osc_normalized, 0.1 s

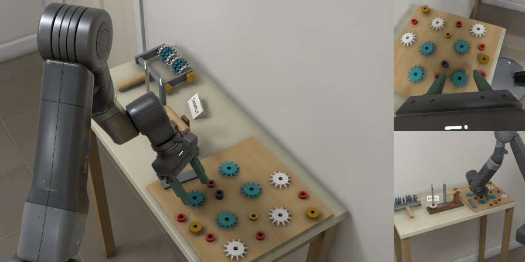R 503 6 48, 4 -54 -84, -100 -7 0, 66. Camera -207 -527 1102, 58 43 -70, 59 -80 0

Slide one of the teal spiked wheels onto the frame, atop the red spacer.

[0.000, -0.001, -0.041, -0.001, 0.001, -0.014, -0.21]
